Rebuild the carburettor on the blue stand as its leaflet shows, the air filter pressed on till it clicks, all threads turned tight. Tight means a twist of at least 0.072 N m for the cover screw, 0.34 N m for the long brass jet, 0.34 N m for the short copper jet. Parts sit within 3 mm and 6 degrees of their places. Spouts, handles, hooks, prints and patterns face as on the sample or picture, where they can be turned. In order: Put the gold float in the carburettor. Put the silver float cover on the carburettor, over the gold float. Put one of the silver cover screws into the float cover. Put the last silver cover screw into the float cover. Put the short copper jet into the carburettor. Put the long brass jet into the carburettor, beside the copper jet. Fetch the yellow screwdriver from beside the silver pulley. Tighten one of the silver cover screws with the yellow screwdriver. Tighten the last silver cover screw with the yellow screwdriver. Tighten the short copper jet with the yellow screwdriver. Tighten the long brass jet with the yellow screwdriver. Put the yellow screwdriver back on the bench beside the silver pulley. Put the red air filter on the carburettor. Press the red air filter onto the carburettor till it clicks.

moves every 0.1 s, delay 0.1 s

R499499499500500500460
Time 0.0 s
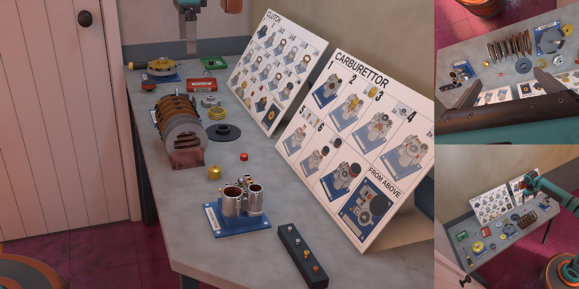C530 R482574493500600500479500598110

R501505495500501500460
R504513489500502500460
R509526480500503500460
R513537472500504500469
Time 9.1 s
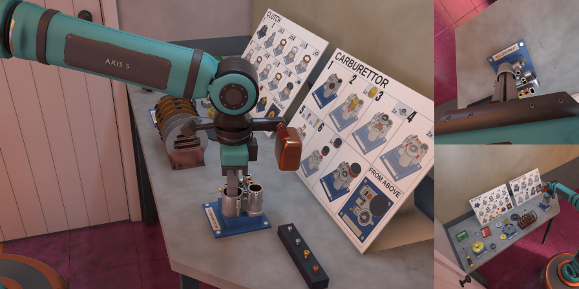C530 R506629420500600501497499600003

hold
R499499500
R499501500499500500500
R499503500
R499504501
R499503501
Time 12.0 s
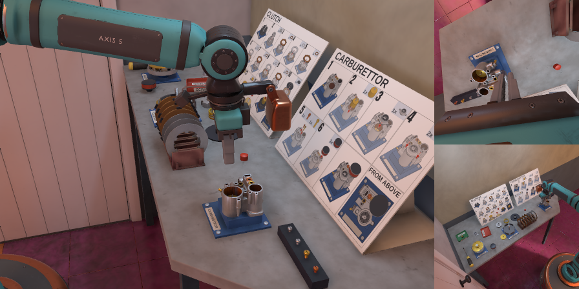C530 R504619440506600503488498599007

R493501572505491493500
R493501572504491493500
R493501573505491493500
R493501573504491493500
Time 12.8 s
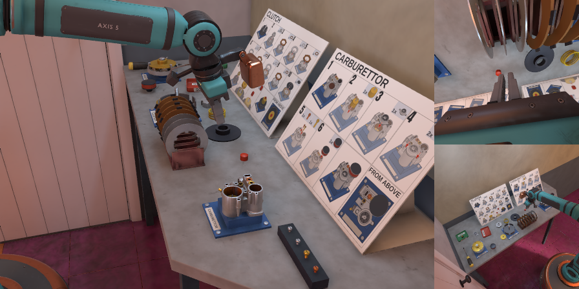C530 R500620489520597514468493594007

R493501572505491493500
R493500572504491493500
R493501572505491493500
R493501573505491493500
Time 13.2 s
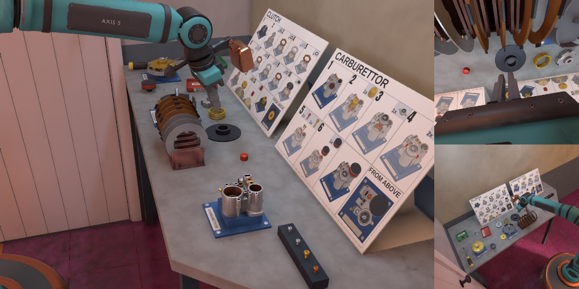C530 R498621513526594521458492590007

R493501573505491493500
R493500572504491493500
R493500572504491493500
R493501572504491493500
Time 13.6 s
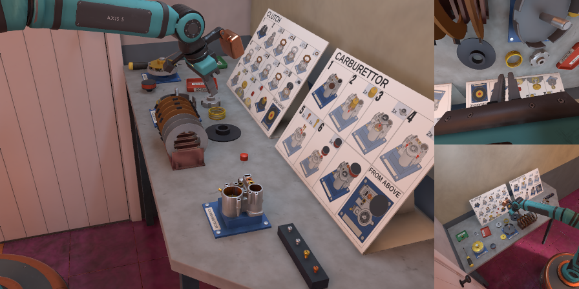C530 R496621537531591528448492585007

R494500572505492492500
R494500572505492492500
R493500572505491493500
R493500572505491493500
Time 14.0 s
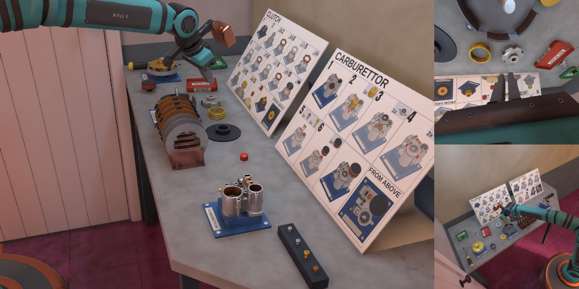C530 R493622561535587534440493579007

R493501572504491493500
R493500572504491493500
R493500572504491493500
R493500571505491493500
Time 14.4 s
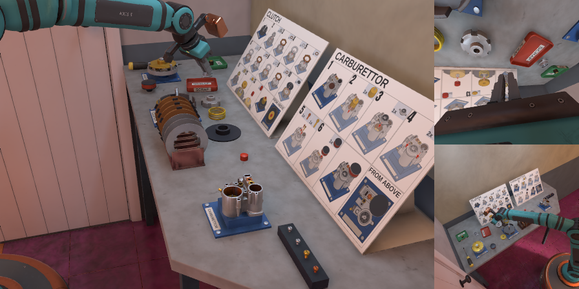C530 R491622583538583541432495573007

R493500567505492493500
R495499548
R497499525502497497500
hold
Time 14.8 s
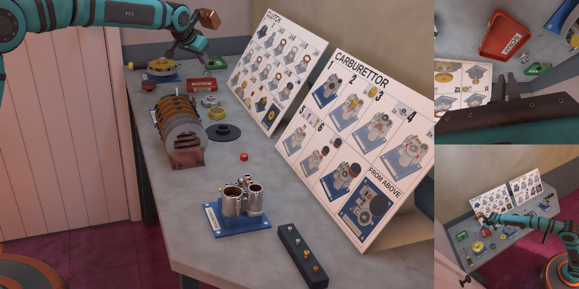C530 R489623609540578549425498566007

hold
hold
hold
hold
hold
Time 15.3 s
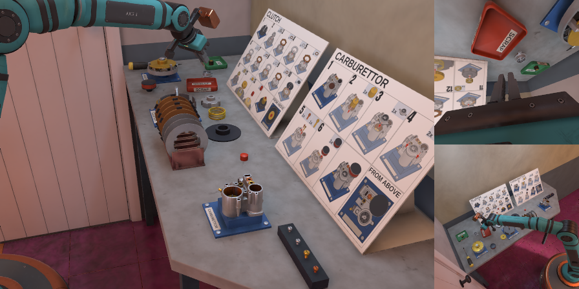C530 R489623610540577550424498565007

R500498497
hold
hold
hold
hold
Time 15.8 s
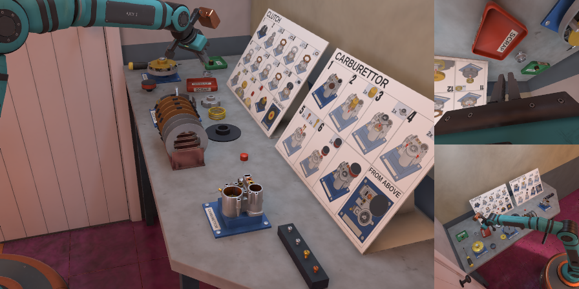C530 R489623610540577550424498565007

R499500504500496500540
R500502509501492500500
R500506516501487499500
R501508521502484499500
R500509525502481498500
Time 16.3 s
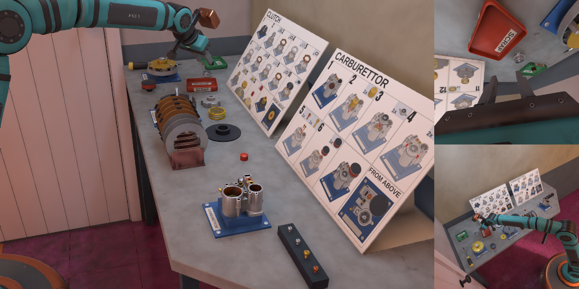C530 R489624613536577553419498559048

R500511526502479498500
R500511526502478498500
R500510526502478498500
R500510526502479499500
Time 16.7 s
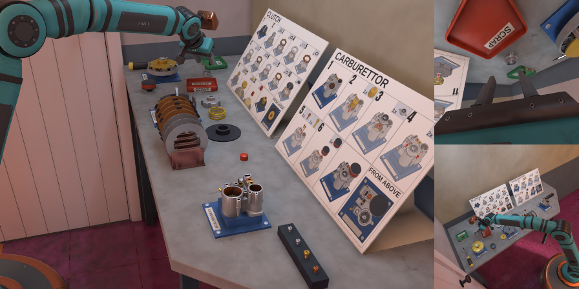C530 R489628621525575561408499539047

R499509524502481499500
R499508519502484499500
R499505514501488499500
R500502507501493499500
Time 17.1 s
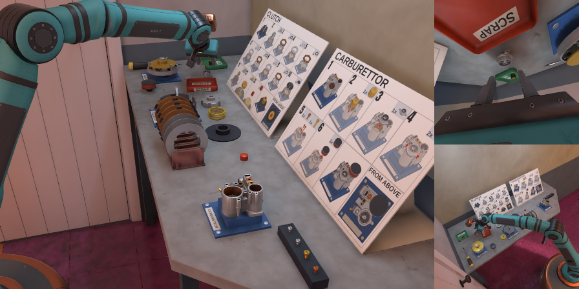C530 R489632630511574567402500517047

R499500503
hold
hold
hold
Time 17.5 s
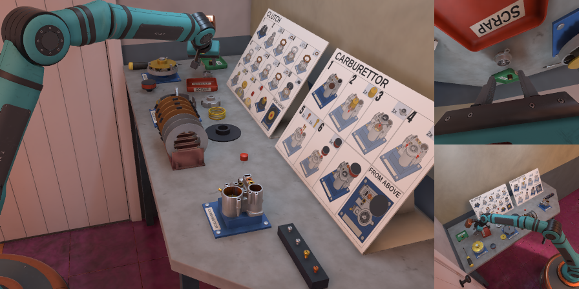C530 R489633632508573568401500511047

hold
R500508499
R500517499
R500524499
R500522499
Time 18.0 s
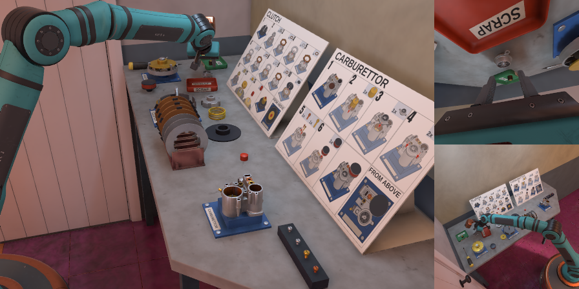C530 R489635632508573568401500511047

R500513499
hold
hold
hold
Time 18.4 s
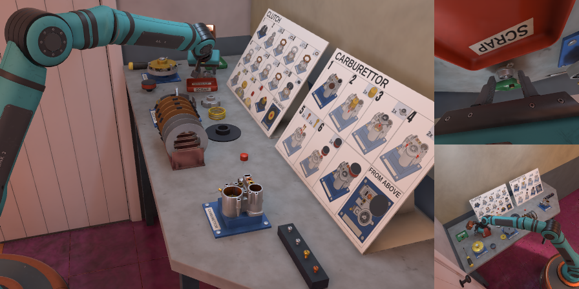C530 R489642632508573568401500511047

R499499499500499500473
hold
hold
hold
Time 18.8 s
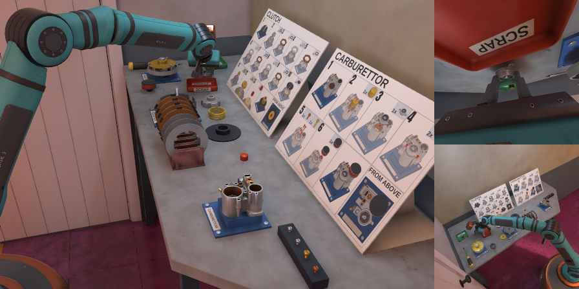C530 R489642632507573568401500510031

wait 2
R500486498
R500473496500501500500
R501455488500504500500
R502447476500507500500
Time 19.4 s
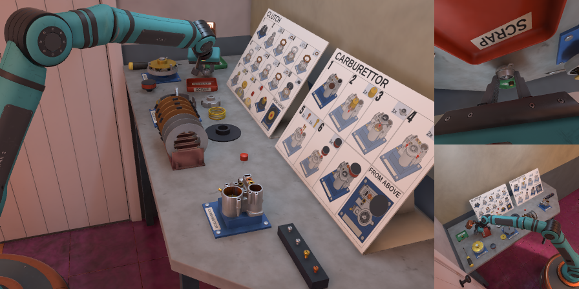C530 R489638632507573568401500511031

R504452459500511500500
R505465445500515500500
R506478435500518500500
R507487430500520500500
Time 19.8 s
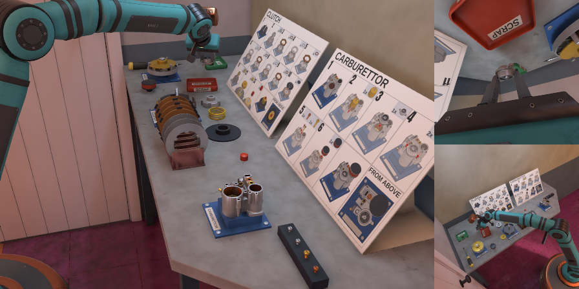C530 R491623618516573566403500524031

R508491428500520500500
R507493428500521500500
R507492428499521500500
R507492428499521499500
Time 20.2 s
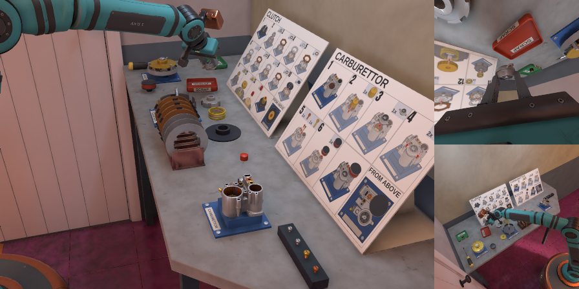C530 R494621595531573561411499546031

R507492427499520499500
R507493426499520499500
R507492426499520500500
R507492426499521500500
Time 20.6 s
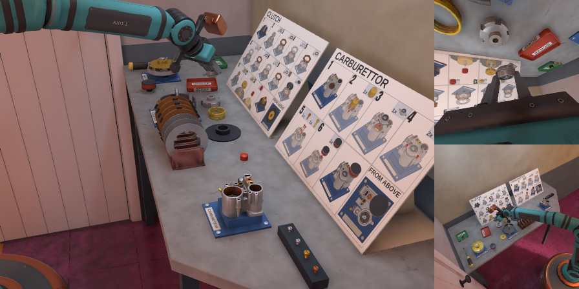C530 R497618571544573552424500565031

R507492427500521500500
R506493426500521500500
R506492426499520500500
R506492426499520500500
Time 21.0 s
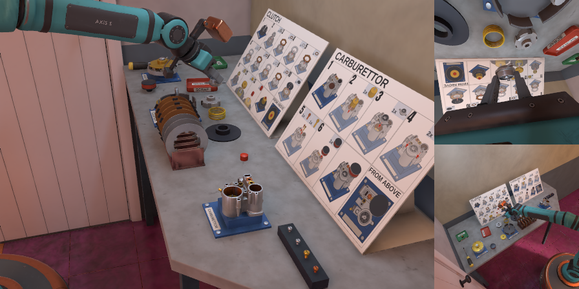C530 R499617550554573542439499579031

R506492426499521500500
R506493426499521500500
R506493425499521500500
R506493426499521500500
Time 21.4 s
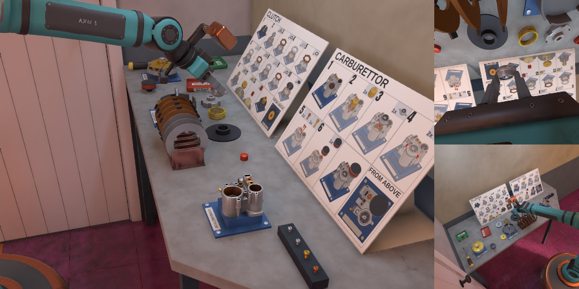C530 R501614522563573526462499592031

R506492425499521500500
R505492425499521500500
R505492425499521500500
R505493426499521500500
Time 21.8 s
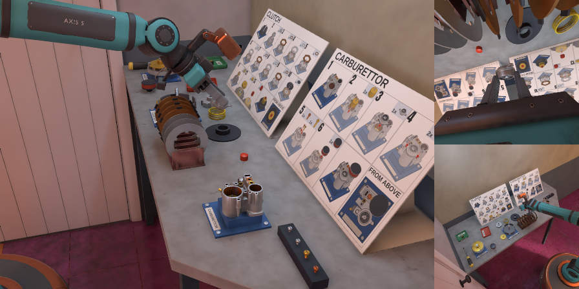C530 R503612501567573513482499598031

R505492426499520499500
R504492426499520499500
R504492425499521500500
R504492425499521500500
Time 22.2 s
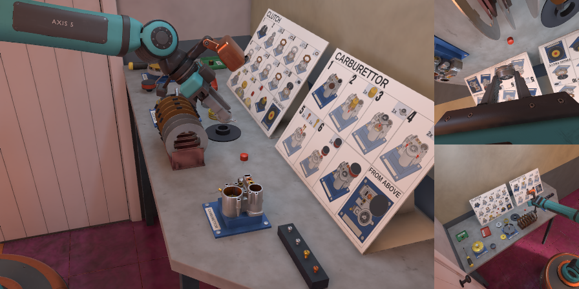C530 R505610473568573495508500600031

R504493425499521500500
R503493426499521500500
R503493426500521500500
R503493426499521500500
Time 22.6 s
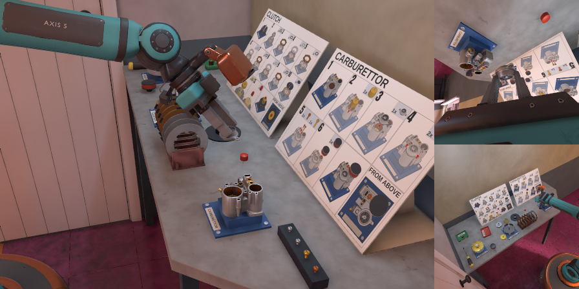C530 R507608448565573479531500595031

R503495427499521500500
R503500431499519500500
R502516448499515500500
R501532468499509500500
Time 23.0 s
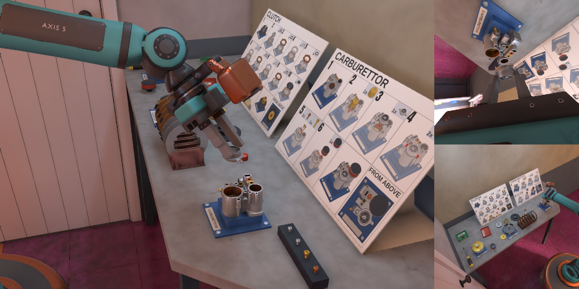C530 R508608425558573465552499585031

R500538487
R499533496
R499519499
hold
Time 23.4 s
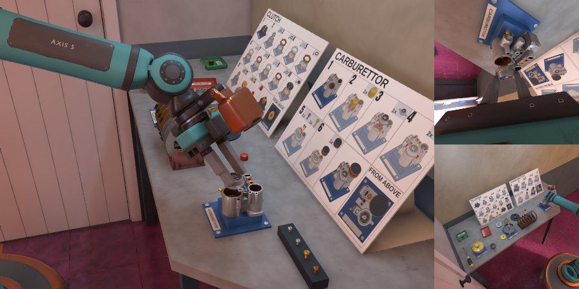C530 R508619419556573461557500582031

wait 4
R499499501
hold
hold
R499498501
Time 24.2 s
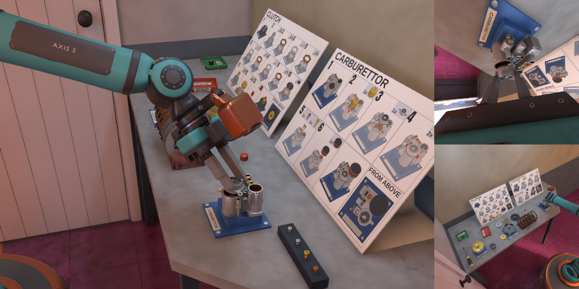C530 R508621419556573461557500582031

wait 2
R498499500
R498501500
R497503500
R498504500
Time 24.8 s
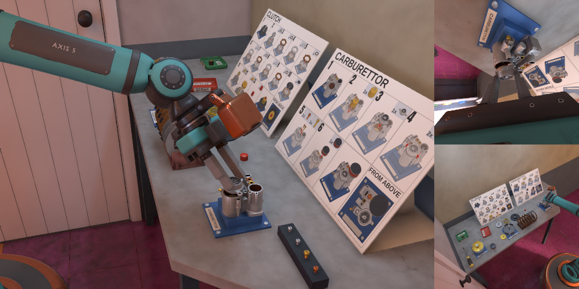C530 R508621419556573461557500582031

R498504500
R499504500
R499504500
R499504500
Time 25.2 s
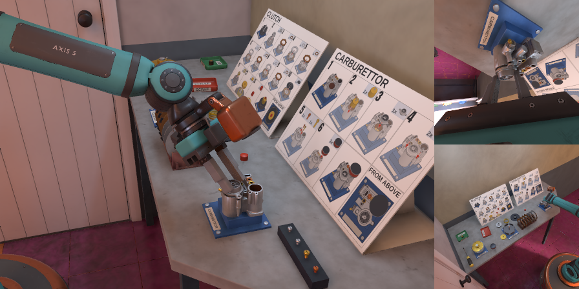C530 R508623419556573461557500582031

R499503500
hold
R499499500
hold
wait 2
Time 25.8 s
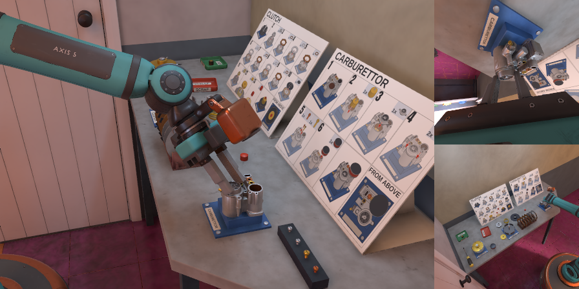C530 R508623419556573461557500582031

hold
hold
R499499500500500500510
R499499500500500500506
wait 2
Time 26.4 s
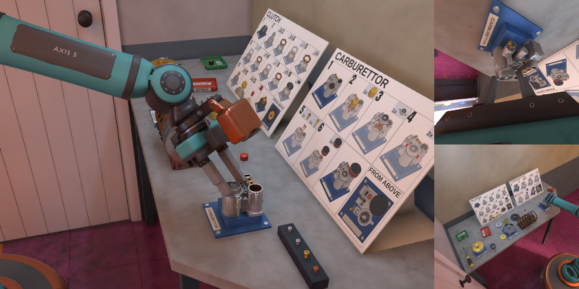C530 R508623419556573461557500582037

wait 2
R499488500
R501479499501500501500
R508478496504499506500
R516486492507498512500
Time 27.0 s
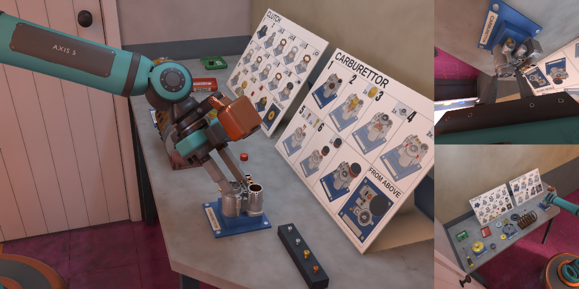C530 R508621419556573461557500582037

R523497489509497516500
R526504489511496518500
R526508488511496518500
R526509489511496518500
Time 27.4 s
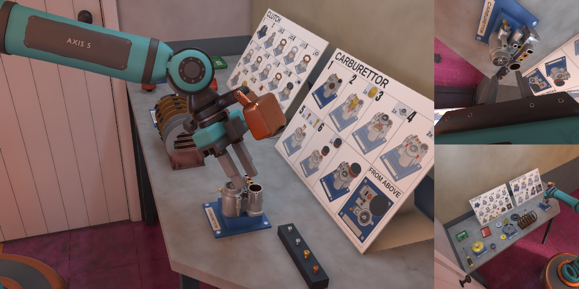C530 R514618416544584470554502584037

R525509489511496518500
R525508488511496518500
R525507488511496518500
R525508488511496518500
